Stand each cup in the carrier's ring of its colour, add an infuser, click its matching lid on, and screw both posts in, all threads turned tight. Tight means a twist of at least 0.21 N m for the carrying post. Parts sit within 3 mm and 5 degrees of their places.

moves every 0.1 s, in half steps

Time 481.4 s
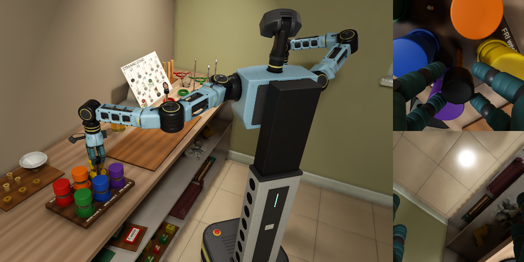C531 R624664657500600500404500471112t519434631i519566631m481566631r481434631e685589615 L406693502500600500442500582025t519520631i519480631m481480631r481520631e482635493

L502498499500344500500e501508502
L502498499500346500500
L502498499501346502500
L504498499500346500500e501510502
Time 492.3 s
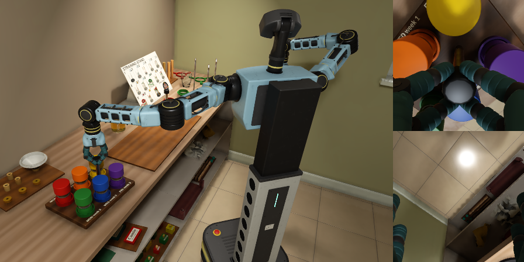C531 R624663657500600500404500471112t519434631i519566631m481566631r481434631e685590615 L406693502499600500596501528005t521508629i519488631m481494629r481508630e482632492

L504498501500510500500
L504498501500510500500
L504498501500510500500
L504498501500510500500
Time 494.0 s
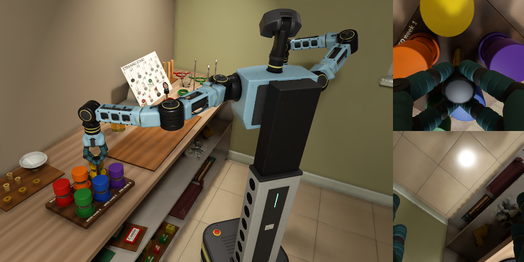C531 R624663657500600500404500471112t519434631i519566631m481566631r481434631e685589615 L406693502500600500598500519004t521508629i519488631m481494629r481508630e482633493

L502500499500510500500
L502500499500510500500
L502498499500498500500
hold
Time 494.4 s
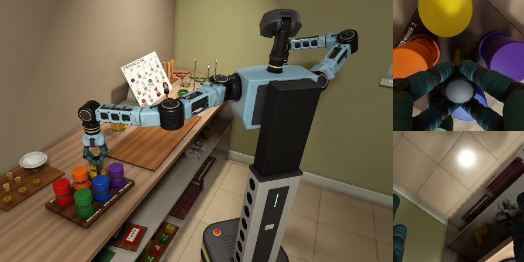C531 R624664657500600500404500471112t519434631i519566631m481566631r481434631e685589615 L406693501500600500599500517004t522507629i519488631m481495628r481508630e482633493

hold
hold
hold
L504498501500506500500
L504498501500510500500
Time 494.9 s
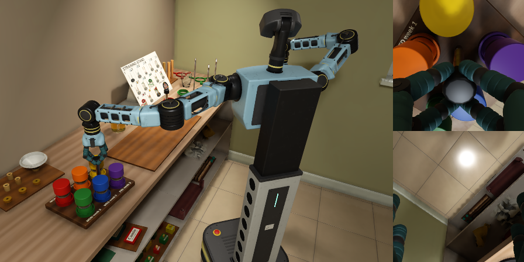C531 R624663657500600500404500471112t519434631i519566631m481566631r481434631e685589615 L406693501500600500598500518004t522508629i519488631m481495628r481508630e482633493

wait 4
Lt498489495i500525487
L504494499t498496497i500517492m500507495r500488493
L504486501t498509501i500499498m500491501r500505499
L502476501t497518502i500486500m500479502r500518501
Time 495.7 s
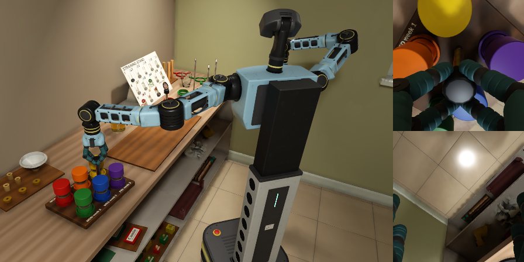C531 R624663657500600500404500471112t519434631i519566631m481566631r481434631e685589615 L406693501500600500599500515006t522509629i519487631m481494628r481509629e482633493

L504456501t497520502i500484500m500476503r500520501
L504444499t498515501i500486501m500480502r500519501
L502446499t499505501i500494501m500492501r500508501
L501458498i500499500m500498500r500501500
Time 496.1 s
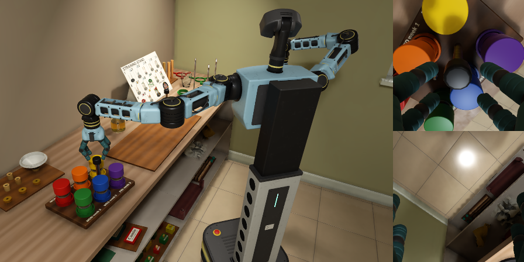C531 R624664657500600500404500471112t519434631i519566631m481566631r481434631e685589615 L406687502500600500599500514041t519529631i519472631m481472631r481528631e482630492

L500474500m500501500
L502486499t500499500
Lm500501500r500499500
hold
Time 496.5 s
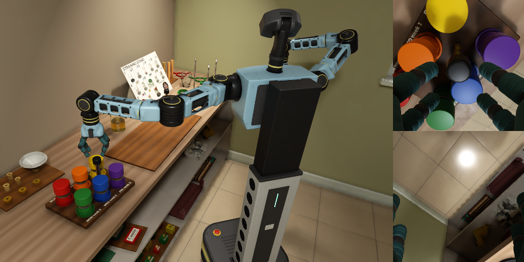C531 R624663657500600500404500471112t519434631i519566631m481566631r481434631e685589615 L406683502500600500599500514040t519528631i519472631m481472631r481528631e482629492

hold
hold
B503502500
B513509500
B527518500
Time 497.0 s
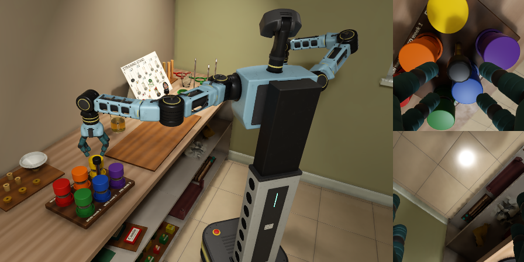C531 R623663658500600500404500471112t519434631i519566631m481566631r481434631e683589617 L405682502500600501599500514039t519528631i519473631m481472631r481528631e481629494

B539526500
B543529500
B541528500
B533522500
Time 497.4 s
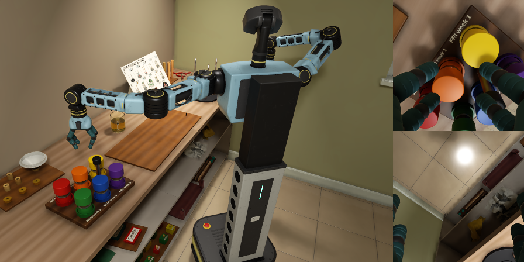C531 R609664670500600500404500471112t519434631i519566631m481566631r481434631e668589629 L391683515500600500599500514039t519528631i519473631m481472631r481528631e465629506

B519513500
hold
hold
hold
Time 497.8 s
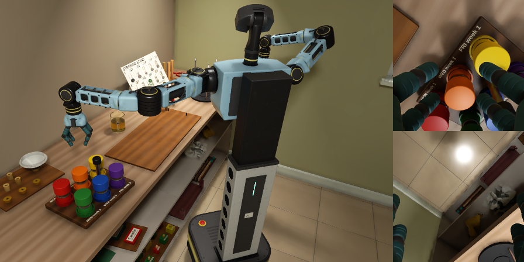C531 R603663674500600500404500471112t519434631i519566631m481566631r481434631e665590632 L385682519500600500599500514039t519528631i519473631m481472631r481528631e462629509

hold
hold
hold
hold
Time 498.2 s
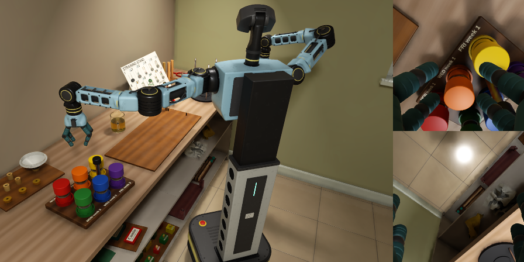C531 R602664675500600500404500471112t519434631i519566631m481566631r481434631e664589633 L384683519500600500599500514039t519528631i519473631m481472631r481528631e461629510

hold
hold
hold
hold
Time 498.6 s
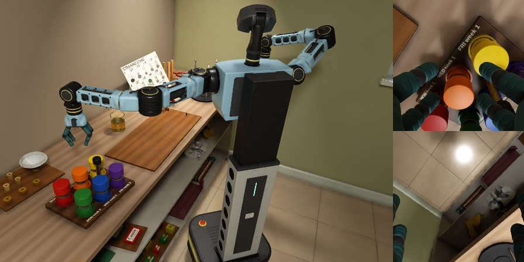C531 R603663674500600500404500471112t519434631i519566631m481566631r481434631e664589633 L385683519500600500599500514039t519528631i519473631m481472631r481528631e461629510

L508500512t500499500
L516498529t500494499i500507499m500508499r500493499
L531498560500494500500t500497500i500502500m500503500r500497500
L545496587500488500500t500493498i500509498m500509498r500491498
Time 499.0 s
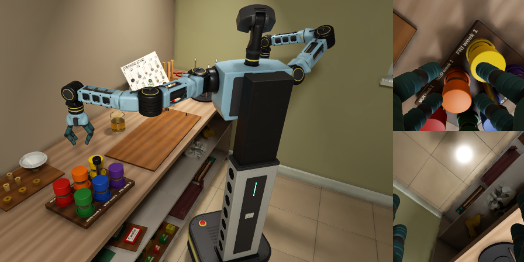C531 R603663674500600500404500471112t519434631i519566631m481566631r481434631e664589633 L386683523500600500599500515032t519524631i519476631m481476631r481524630e462629509

L556498613500480500500t500501500i500499500m500499500r500501500e515502488
L562498626500474500500r500502501e509506493
L566498633502470499500e500506500
L567498637502468499500i500498501e490508509
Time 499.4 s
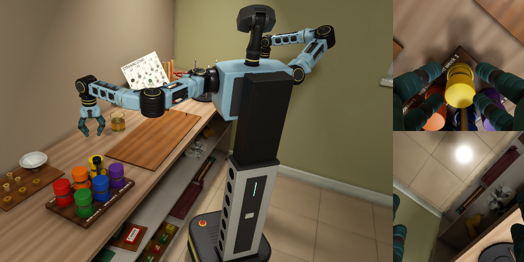C531 R603663674500600500404500471112t519434631i519566631m481566631r481434631e664589632 L395683541499600499596501526033t519524631i519476630m481476631r481524631e464629507

L567498637502468499500
L567498637502468499500
L567498637502468499500
L567500637502468499500e463504537
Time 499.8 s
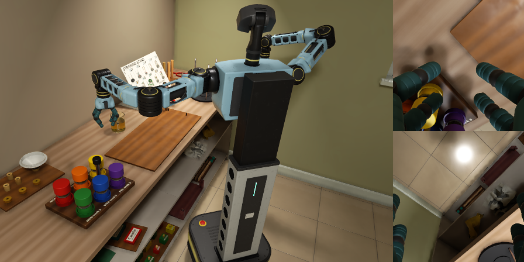C531 R603664674500600500404500471112t519434631i519566631m481566631r481434631e664589633 L404683562499600500590501543034t519525631i519475631m481475631r481525631e460629510

L567500637502468499500
L566498635502468499500
L566498635502468499500
L566498635502468499500
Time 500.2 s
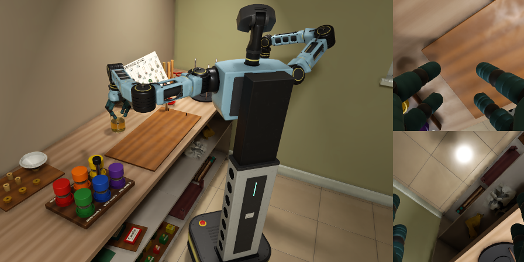C531 R603664675500600500404500471112t519434631i519566631m481566631r481434631e664589633 L414683584499600500582501558034t519525631i519475631m481475631r481525631e453629518

L566498635502468499500
L567498637502468499500
L568498635502468499500
L568498635502468499500
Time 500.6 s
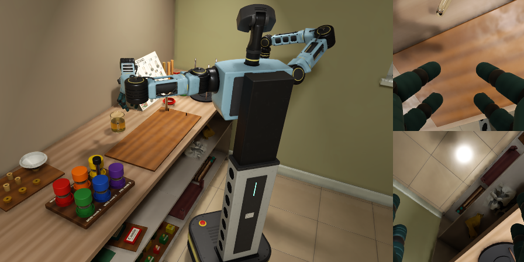C531 R603664675500600500404500471112t519434631i519566631m481566631r481434631e664589633 L424683605500600499571501571034t519525631i519475631m481475631r481525631e444627532

L566498635502468499500
L566498635502468499500
L566500635502468499500
L566500635502468501500
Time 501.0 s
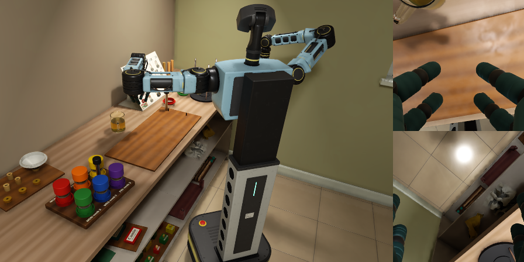C531 R603664675500600500404500471112t519434631i519566631m481566631r481434631e664589632 L434683627500600499557500582034t519525631i519475631m481475631r481525631e439626551

Re496500501 L566498635502468501500e498492635
L566498633502468501500e509490639
L564496634502468501500
L564498634502468499500
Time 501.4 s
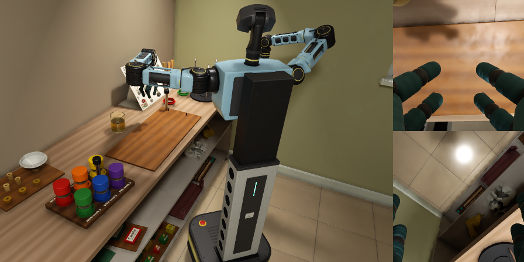C531 R603664675500600500404500471112t519434631i519566631m481566631r481434631e664589632 L443683648500600499542501591034t519525631i519475631m481475631r481525631e439625572

L564498636502468499500
L566500635502468501500
L566504635502468501500
L566510633502468501500
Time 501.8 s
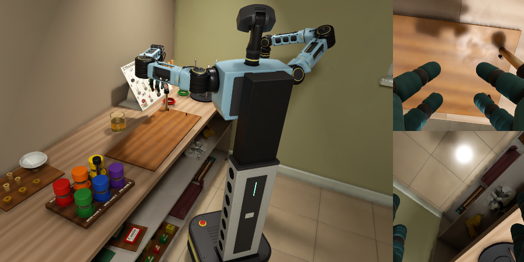C531 R603664675500600500404500471112t519434631i519566631m481566631r481434631e664589632 L453683670500600499526501597034t519525631i519475631m481475631r481525631e447625594

L562520626502468501500
L555530616502470501500
L540536586502472501500
L525536553502478501500
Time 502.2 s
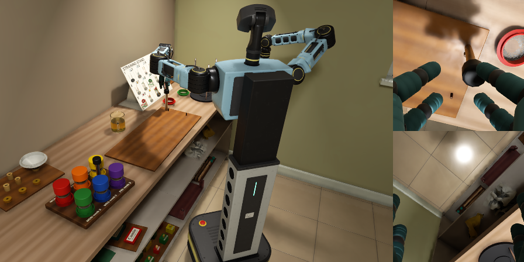C531 R603664675500600500404500471112t519434631i519566631m481566631r481434631e664589632 L462687689500600499510501599034t519525631i519475631m481475631r481525631e462627612

L511526526502484501500
hold
hold
hold
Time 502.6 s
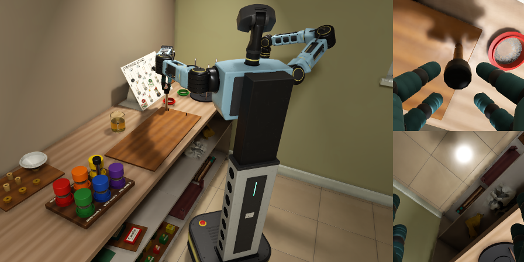C531 R603664675500600500404500471112t519434631i519566631m481566631r481434631e664589632 L464690692500600499503501600034t519525631i519475631m481475631r481525631e466629616

hold
hold
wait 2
L498500494
hold
